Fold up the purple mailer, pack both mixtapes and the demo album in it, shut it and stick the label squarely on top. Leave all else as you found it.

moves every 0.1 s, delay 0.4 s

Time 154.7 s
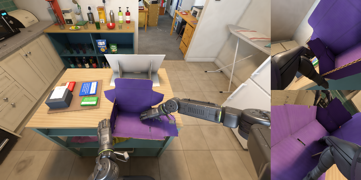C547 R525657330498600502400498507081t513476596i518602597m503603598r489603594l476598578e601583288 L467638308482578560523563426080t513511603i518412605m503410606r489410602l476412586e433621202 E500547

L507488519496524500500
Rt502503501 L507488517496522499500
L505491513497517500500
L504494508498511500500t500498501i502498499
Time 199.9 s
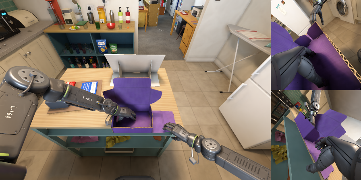C547 R549653309467587536434452558060t512503604i517576605m504575605r490576602l477576591e620592231 L488655329503600501402503480080t513507603i518411604m503410606r489410602l477412586e419556306 E500547

hold
hold
Lm499501501
hold
hold
Lm499501502
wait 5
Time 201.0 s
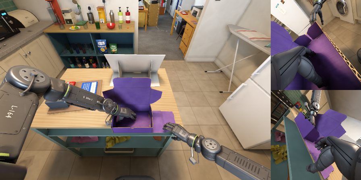C547 R549653309467587535434452558060t512503604i517576605m504575605r490576602l477576591e620592231 L488655329502600501402502480080t513507603i518411604m504410605r489410602l477412586e420556306 E500547

hold
hold
hold
Lm498501501
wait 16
Lm498501502
hold
hold
hold
hold
Lm499501501
